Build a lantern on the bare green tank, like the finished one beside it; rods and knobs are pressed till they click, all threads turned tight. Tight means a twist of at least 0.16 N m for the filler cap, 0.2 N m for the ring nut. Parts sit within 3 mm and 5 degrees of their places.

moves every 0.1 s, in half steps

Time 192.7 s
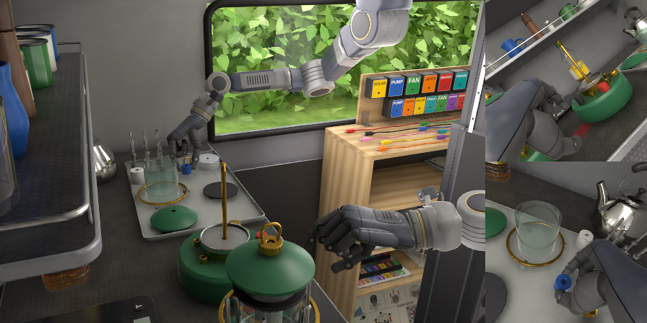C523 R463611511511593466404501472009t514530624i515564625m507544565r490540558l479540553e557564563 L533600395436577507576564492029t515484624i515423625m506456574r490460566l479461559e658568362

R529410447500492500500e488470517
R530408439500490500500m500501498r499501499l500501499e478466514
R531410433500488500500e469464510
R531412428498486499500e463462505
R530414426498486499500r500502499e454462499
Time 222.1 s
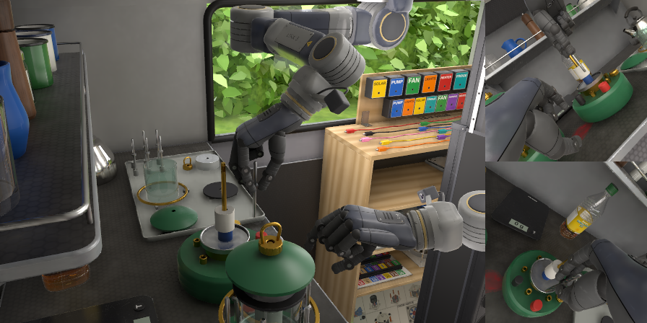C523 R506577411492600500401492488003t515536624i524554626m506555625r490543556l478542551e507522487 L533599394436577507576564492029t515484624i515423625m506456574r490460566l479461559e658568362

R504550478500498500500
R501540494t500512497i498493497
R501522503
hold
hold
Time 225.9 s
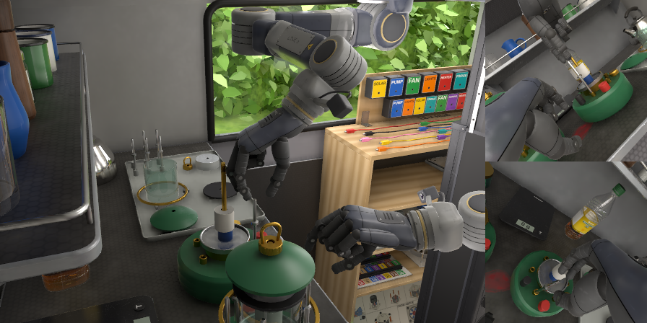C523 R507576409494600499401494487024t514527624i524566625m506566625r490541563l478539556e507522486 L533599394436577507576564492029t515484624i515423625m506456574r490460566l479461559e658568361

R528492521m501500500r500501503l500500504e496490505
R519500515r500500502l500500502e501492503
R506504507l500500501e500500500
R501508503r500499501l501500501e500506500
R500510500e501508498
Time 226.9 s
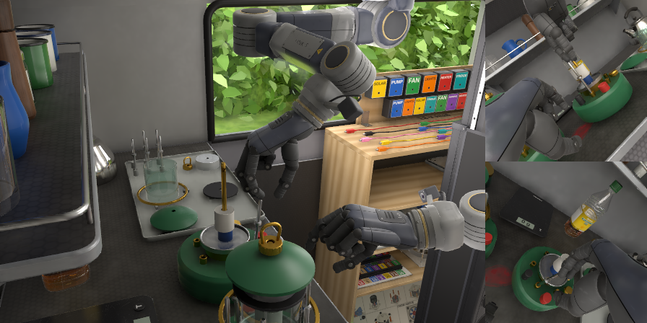C523 R510579411492600497401492488021t514527624i523559622m507566625r490540566l479539560e507523486 L533599395436576507576564492029t515484624i515423625m506456574r490460566l479461559e658568362

R502532505i501510504
Ri502512505
Ri502514506
Ri502516506
R500534504i502518506
R494538504i503519505
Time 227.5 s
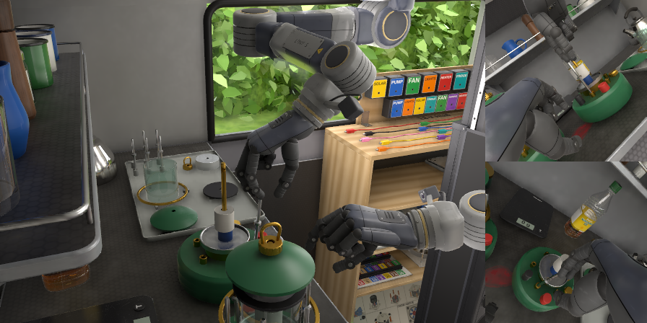C523 R510578411491600496401491488022t514527624i523560624m507566625r490540566l479539560e507523486 L533599395436576507576564492029t515484624i515423625m506456574r490460566l479461559e658568362

Ri503519505
R500540504
Ri503517503
Ri503517503
R498538504
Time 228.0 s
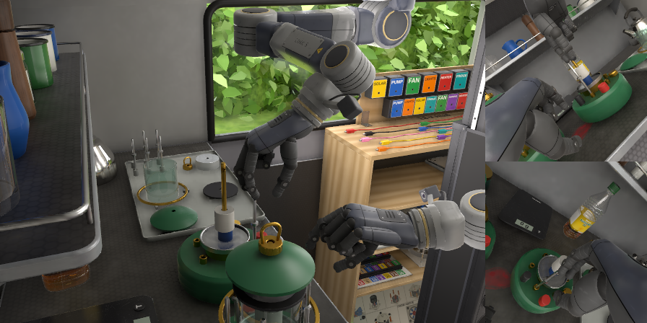C523 R509578411491599496401490488024t514527624i523564625m507566625r490540566l479539560e507523487 L534599395436576507576565492029t515484624i515423625m506456574r490460566l479461559e658568362

R497518503i503517502
R495498502i503517502e499492502
R491484500i502516502e498482499
R494472504i500499500
R490462526i498488498 L505496504
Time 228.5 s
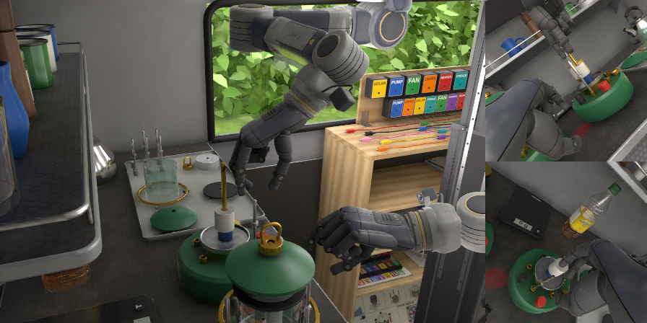C523 R508574412494600499401494487030t514527624i526578628m507566625r490540566l479539560e506520487 L532600394436577507576564492029t515484624i515423625m506456574r490460566l479461559e658568362

R478458549i498487497
R454466571500506500500i499492498e489480576
R438476586500510500500e493482592
R431486594500514500500e499490598
R430494595500516500500e506496593
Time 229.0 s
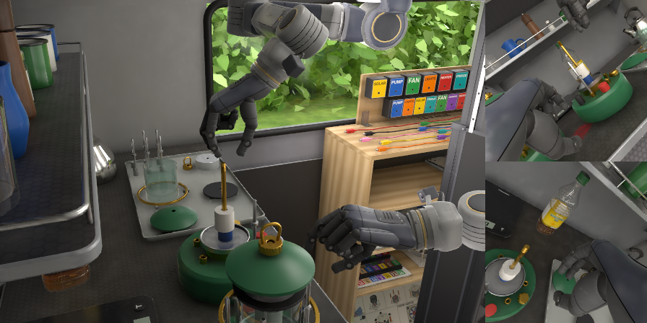C523 R492567433494600499400494496025t514527624i524567625m507566625r490540566l479539560e504516509 L533599395436577507576564492029t515484624i515423625m506456574r490460566l479461559e658568362

R433498594499514502500e512500594
R433502594501514503500e517502587
R432506596502516501500e522504582
R430508595500516500500e526506578
R431512594500516500500e526510567
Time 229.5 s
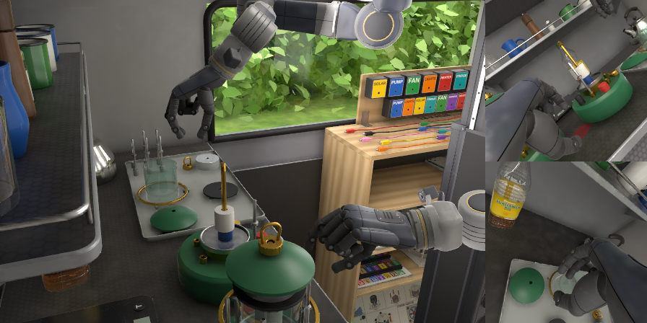C523 R472569460494600500401494511025t514527624i524567625m507566625r490540566l479539560e510516534 L533599395436577507576564492029t515484624i515423625m506456574r490460566l479461559e658568362

R431514594502516501500e527512561
R433514593501514503500e527510552
R433516593499516502500e526510545 Le497500497
R433520593499516502500e522512534
R433522593502514501500e520514529
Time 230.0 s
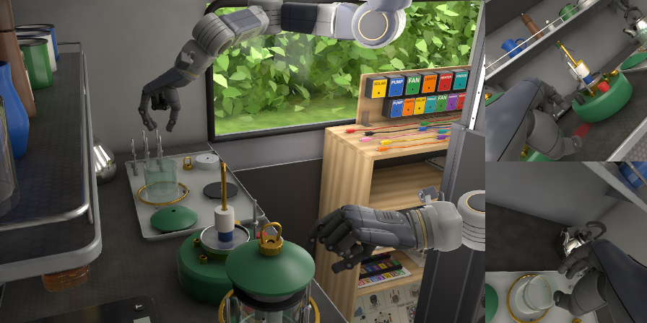C523 R452574486493600502403493525025t514527624i524567625m507566625r490540566l479539560e517519548 L533599395436577507576564492029t515484624i515423625m506456574r490460566l479461559e658568362

R434524591502514501500e516514523
R435530589499516502500e511518514
R438532586499516502500e506520507
R444532580501514503500e505518504
R455534565501510503500
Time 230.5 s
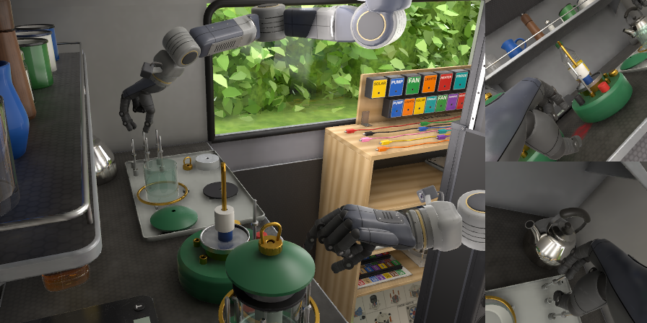C523 R434583509493600503408493538025t514527624i524567625m507566625r490540566l479539560e520524552 L533599395436577507576564492029t515484624i515423625m506456574r490460566l479461559e658568362

R463532551501506503500
R474532538
R484526526500502500500
R494514513
hold
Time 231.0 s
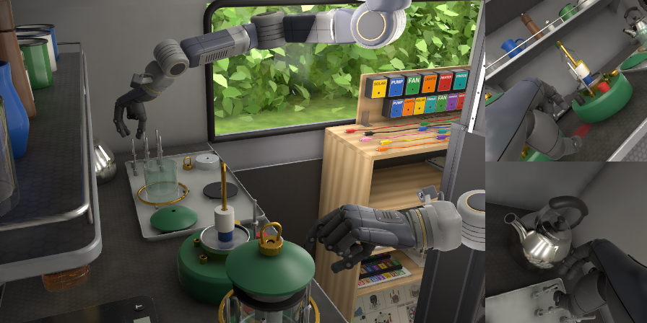C523 R428590517494600503409493540025t514527624i524567625m507566625r490540566l479539560e520529551 L533599395436577507576564492029t515484624i515423625m506456574r490460566l479461559e658567362

hold
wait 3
R503498497
hold
hold
hold
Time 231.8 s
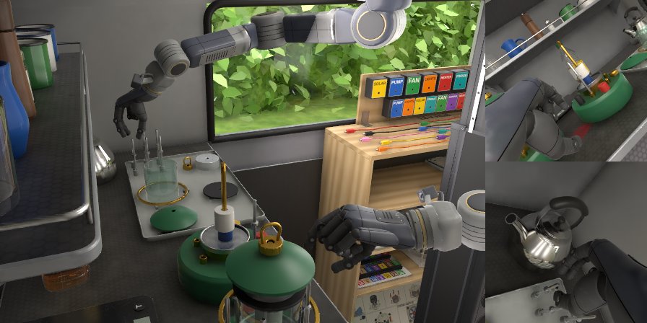C523 R429590517493600503409493540025t514527624i524567625m507566625r490540566l479539560e520529551 L533599395436577507576564492029t515484624i515423625m506456574r490460566l479461559e658567362

R505528498
R506556496501500503500e499524493
R505558498
R503546499
R502530501
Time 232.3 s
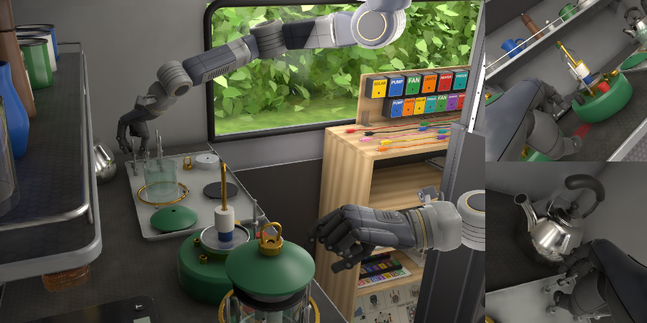C523 R429603516493600503409492540025t514527624i524567625m507566625r490540566l479539560e520535550 L533599395436577507576564492029t515484624i515423625m506456574r490460566l479461559e658567362

R503516499
hold
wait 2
Rt501504500i500496500m499496500
hold
Rt500504500i499495500m500496500
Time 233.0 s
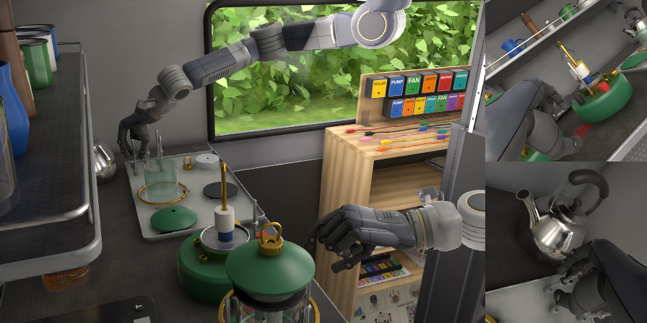C523 R429604516492600503409492540019t515529624i524564625m506564625r490540566l479539560e520536549 L533599395436577507576564492029t515484624i515423625m506456574r490460566l479461559e658567362

Rt500504500i499495500m500496500
Rt500504500i500495500m500496500
Rt500504500i500495500m500496500
Rt500504500i500495500m500496500
Rt500504500i500495500m500496500
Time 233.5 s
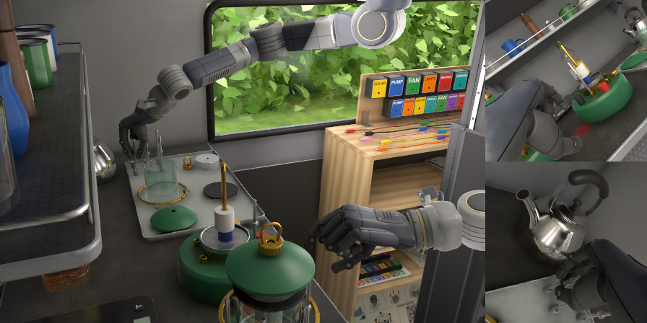C523 R429604516492600503409492540008t515534624i524557625m506558625r490540566l479539560e520536549 L533599395436577507576564492029t515484624i515423625m506456574r490460566l479461559e658567362

Rt500499500m500498500
Rt500505498i499498499m500498499r500500499l500500499
Rt501511496i499497498m500496498r500500497l500500497
Rt502516495i499495498m500495497
Rr500500497l501500497
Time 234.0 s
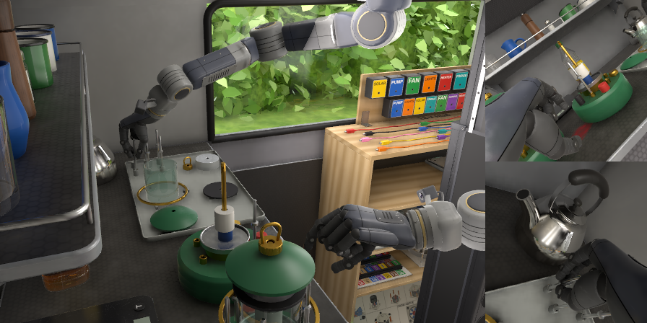C523 R429604516492600503409492540005t515536624i524555625m506557625r490540564l479539558e520536549 L533599395436577507576564492029t515484624i515423625m506456574r490460566l479461559e658567362

Rt501513496i498493498m499494497r500500497l501501497
Ri498493497m499493497r500500497
Rr500500497l500500498
Rr500500497l500500498
R504494502
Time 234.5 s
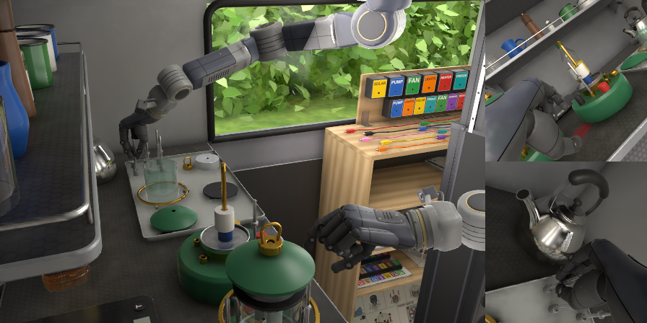C523 R429604516492600503409492540003t515537624i524555625m506557625r491540559l479540554e520536549 L533599395436577507576564492029t515484624i515423625m506456574r490460566l479461559e658567362

R504486502r500501498l500501498
R502478501
R503474499
R503478499r499501499l500501499
hold
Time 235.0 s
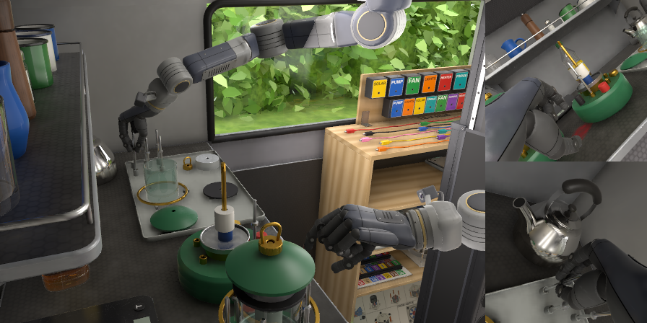C523 R429599516492600503409492540003t515537624i524555625m506557625r490541557l479541552e520534550 L533599395436577507576564492029t515484624i515423625m506456574r490460566l479461559e658567362

R502496501
Rr500502499
hold
R509484491e495486498
R520458476500498500500
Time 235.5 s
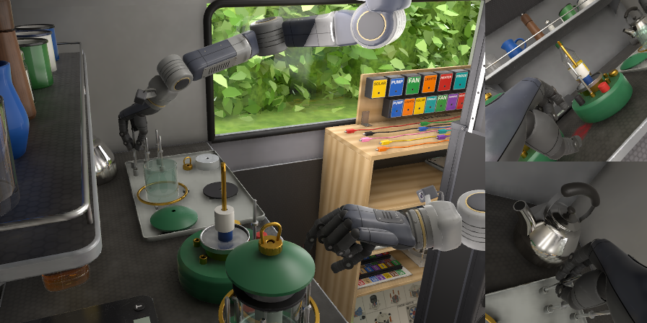C523 R430596515492600503409492540003t515537624i524555625m506557625r490543556l478542551e520533551 L533599395436577507576564492029t515484624i515423625m506456574r490460566l479461559e658567362

R533436458500492500500
R545426441500482500500
R553426428500472500500e504460511
R559430424501466498500e506456511
R563438419501464498500e503464508
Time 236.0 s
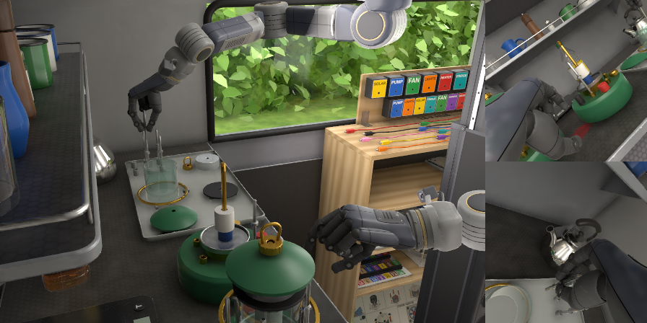C523 R444577497492600502402492518003t515537624i524555625m506557625r490543556l478542551e522523554 L533599395436577507576564492029t515484624i515423625m506456574r490460566l479461559e658568362

R568446414500464500500e503472503
R569452413500464500500e497476497
R571458412499464497500e491480487
R572466410499464497500e489484486
R573474408500464500500t500512496e483488479
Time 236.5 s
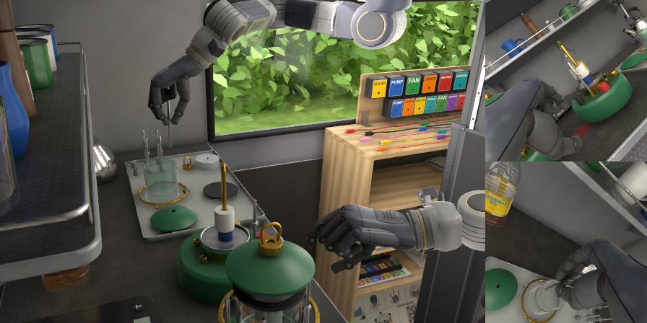C523 R463566472492600499402492483003t515537624i524555625m506557625r490543556l478542551e521516553 L533600395436577507576564492029t515484624i515423625m506456574r490460566l479461559e658568362

R575480409500464500500e478492470
R576486407498464499500e476496467
R576496407498464499500e473498459
R575504409500464500500e471502454
R573516408500464500500e469510444
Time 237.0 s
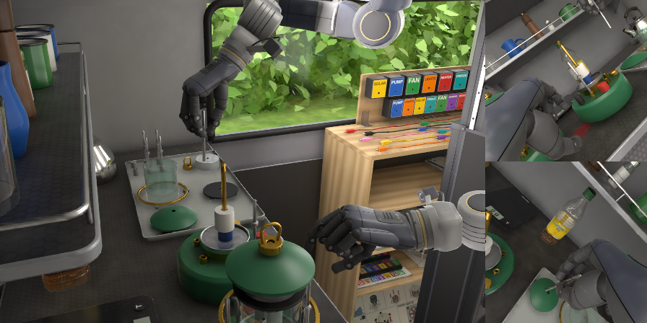C523 R484565446492600497413492451003t515537624i524555625m506557625r490543556l478542551e514515542 L533600395436577507576564492029t515484624i515423625m506456574r490460566l479461559e658568362

R570526409500466500500e468516439
R567538416500466500500e472526441
R559548424498468499500e478532443
R549554437498476499500e483534446
R538556451500484500500e488536450
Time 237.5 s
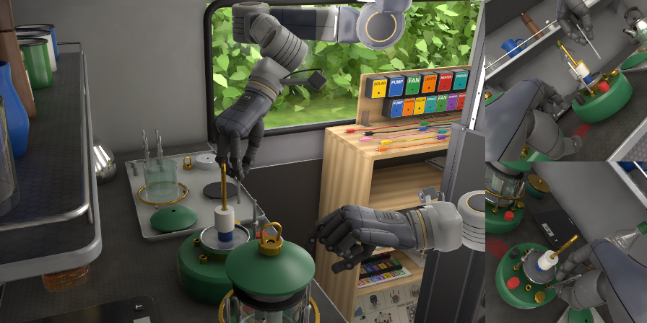C523 R500578425494600495431492428003t515537624i524555625m506557625r490543556l478542551e507522526 L533600395436577507576564492029t515484624i515423625m506456574r490460566l479461559e658568362

R523552469e493536468
R511546485e498530481
R506532496498500499500
hold
hold
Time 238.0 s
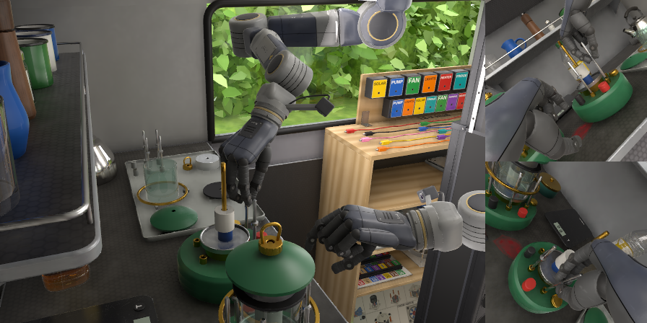C523 R502586421495600495432492427003t515537624i524555625m506557625r490543556l478542551e506528521 L533599395436577507576564492029t515484624i515423625m506456574r490460566l479461559e658567362

R501498503
hold
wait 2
R500500504
hold
hold
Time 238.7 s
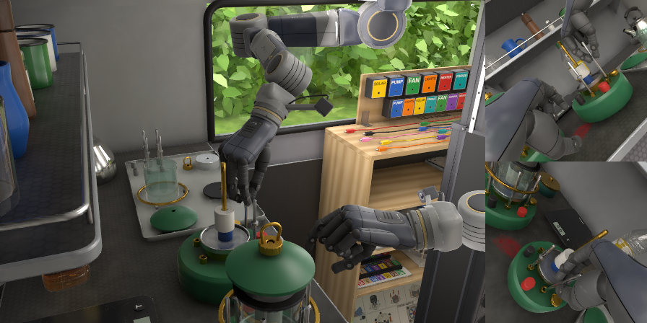C523 R502587422494600494432492427003t515537624i524555625m506557625r490543556l478542551e506528521 L533599395436577507576564492029t515484624i515423625m506456574r490460566l479461559e658567362

hold
R501498498502500501500
R500500496504500500500
R500500496
R501500498503500499500
R500502500503500499500
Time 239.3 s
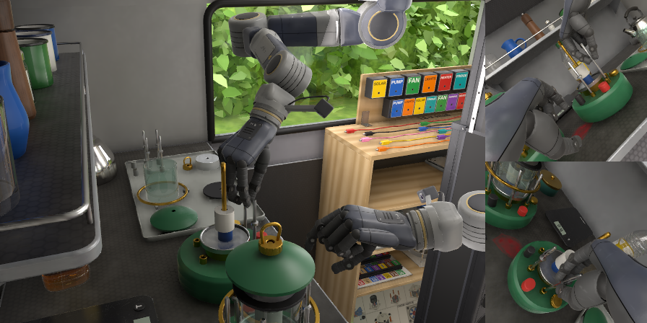C523 R502587421495600497432494427003t515537624i524555625m506557625r490543556l478542551e506528519 L533599395436577507576564492029t515484624i515423625m506456574r490460566l479461559e658567362

R502502501
R502502501
R502504501
R501504503
R501504503
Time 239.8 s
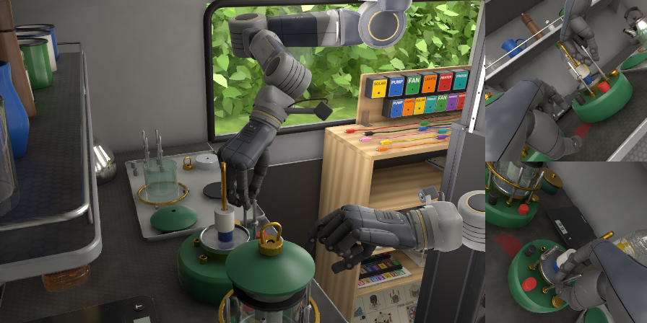C523 R502588421495600498432495427003t515537624i524555625m506557625r490543556l478542551e506528519 L533599395436577507576564492029t515484624i515423625m506456574r490460566l479461559e658567362

R502506501
R502506501
hold
Rt499512496m500493496
hold
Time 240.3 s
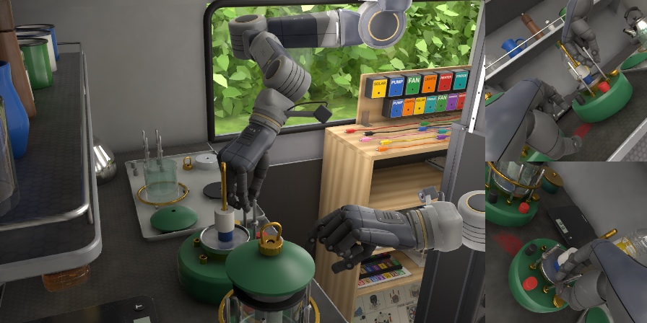C523 R502589421495600498432495427003t515537624i524555625m506557625r490543556l478542551e506529519 L533599395436577507576564492029t515484624i515423625m506456574r490460566l479461559e658567362

hold
R504500502500498500500t500506498i499497499m500496498
R504500502500496500500t501500500i500501500m500500501
R501500503500498500500t501499500i500502500m500501500
R501498503500502500500t500498500i500503500m500503500
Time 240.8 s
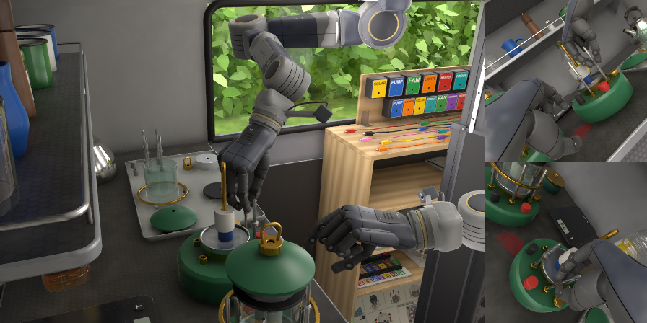C523 R502590421495600498433495426007t515535624i524556625m506558625r490543556l478542551e506529519 L533599395436577507576564492029t515484624i515423625m506456574r490460566l479461559e658567362

R502486501t500497500i500503500m500504500
R503470499t500492500i500509500m500508500r500499502l500499501e497480497
R502458501t500494500m500506500r500497503l500498504e497474501
R501450503498500499500r500498506l500499503e499474506
R502452510r500499504l501499505e501476512
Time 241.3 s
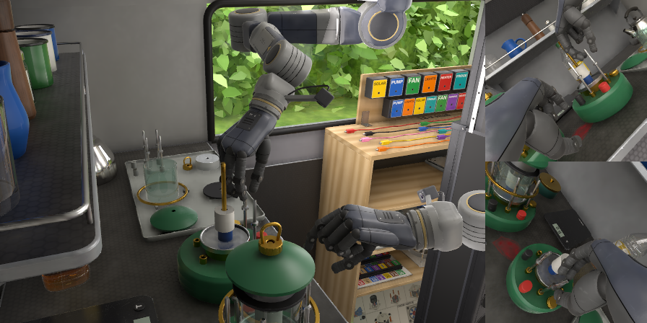C523 R502581421496600497432495427022t515528624i524565625m506566625r490540559l478540554e506524519 L533599395436577507576564492029t515484624i515423625m506456574r490460566l479461559e658567362

R506462516498500499500t500499500e502480519
R506478525r500500502l501499504e505490527
R507494532r500500502l500500502e507498532
R506502520r500500502l500500502e504500520
R504504506r500500502e501502503
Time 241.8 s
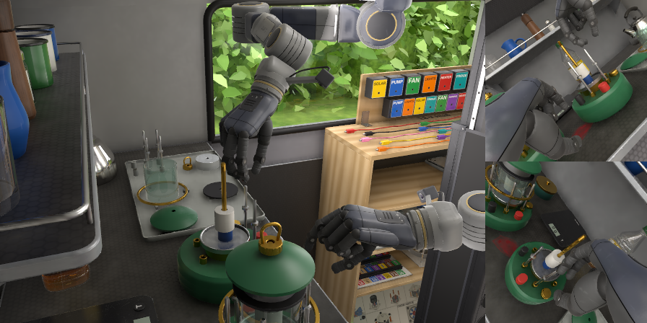C523 R503576426496600496432494427023t515528624i524566625m506566625r490540563l479539559e507522526 L533599395436577507576564492029t515484624i515423625m506456574r490460566l479461559e658567362

R500506500r500500502e499500497
R500508500
R502514501
R505522504
R506530507i500502501
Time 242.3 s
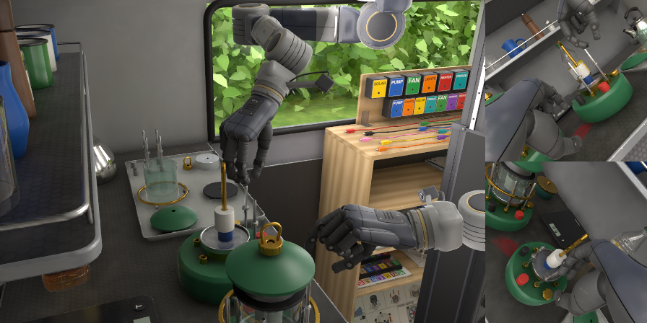C523 R503578426495600495432493427022t515528624i524563624m506566625r490540566l479539560e507523526 L533599395436577507576564492029t515484624i515423625m506456574r490460566l479461559e658567362

R502534505i500505502
R499528502i500506502
Ri501509502
Ri502511503
R497512501503502499500i502513503
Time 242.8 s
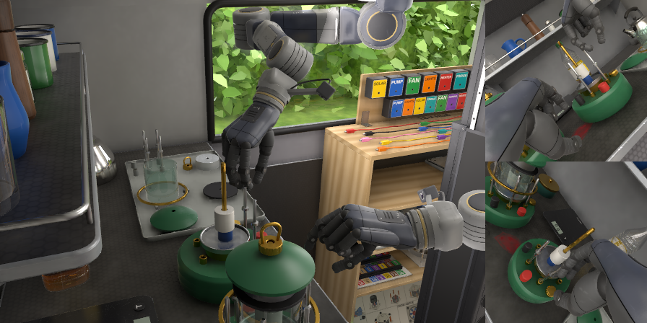C523 R504581427495600495433493427020t515527624i523560624m506566625r490540566l479539560e507525526 L533599395436577507576564492029t515484624i515423625m506456574r490460566l479461559e658568362

Ri502514503
Ri502515503
R496508498i502516503
R496492498i502516503
R497472497
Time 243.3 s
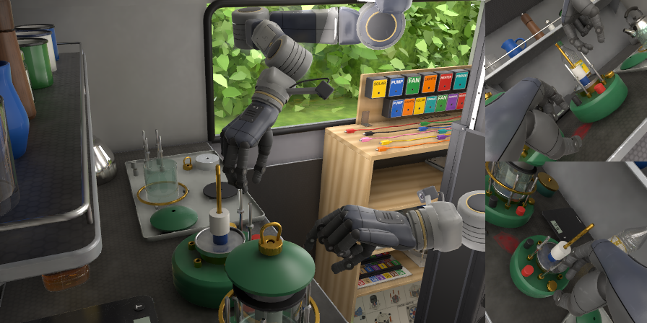C523 R503580427496600496432494427027t515527624i524572627m506566625r490540566l479539560e507525526 L533600394436577507576564492029t515484624i515423625m506456574r490460566l479461559e658568362

R499464497e497472497
R500466504i500503500
R490464522i499495499
R476460544i499491498
R458464567498498499500i499492498e530482578
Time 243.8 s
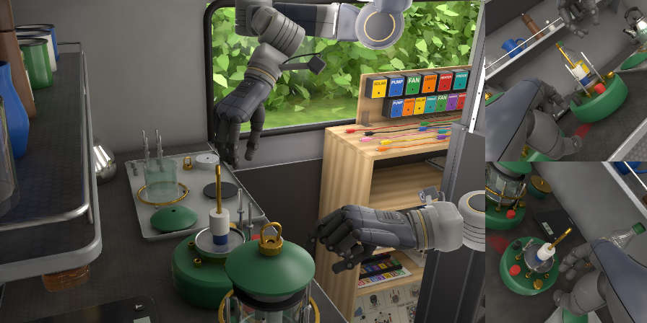C523 R499570433496600496432494427025t515527624i524569626m506566625r490540566l479539560e509519531 L533599394436577507576564492029t515484624i515423625m506456574r490460566l479461559e658567362

R444474584498494499500e542490590
R438484592500494500500i500498500e549498586
R437492594500494500500e551506576
R437498594499492502500e553518571
R437502594499492502500e549524560
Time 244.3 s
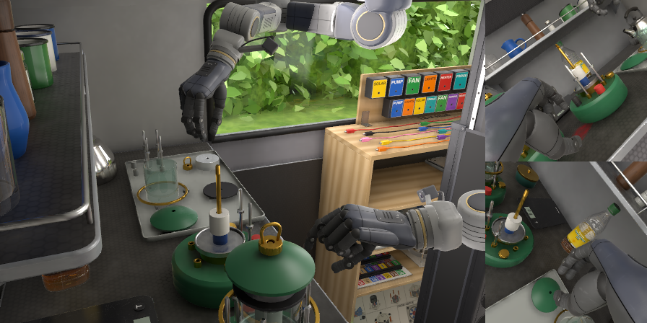C523 R480567458496600495437493423024t515527624i524566625m506566625r490540566l479539560e522519555 L533599395436577507576564492029t515484624i515423625m506456574r490460566l479461559e658567362

R436508596500492500500e545526547
R435510593500492500500e537530535
R436514592502492501500e529534524
R438518592502492501500e523534517
R438520592501492503500e516530509
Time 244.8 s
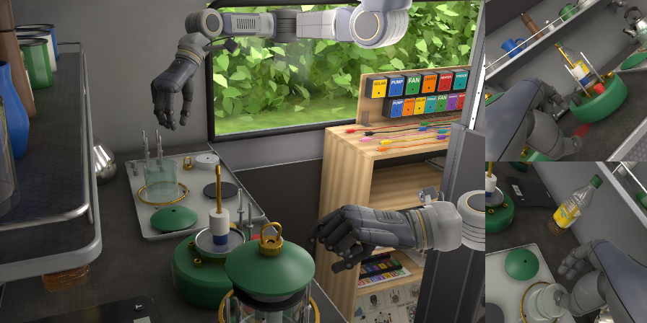C523 R464571482497600494442493419024t515527624i524566625m506566625r490540566l479539560e532528564 L533600395436577507576564492029t515484624i515423625m506456574r490460566l479461559e658568362

R438520592501494503500
R439526591500494500500
R441530590500492500500e489524486
R444532584501492503500e482518481
R449534578501494503500e476516476
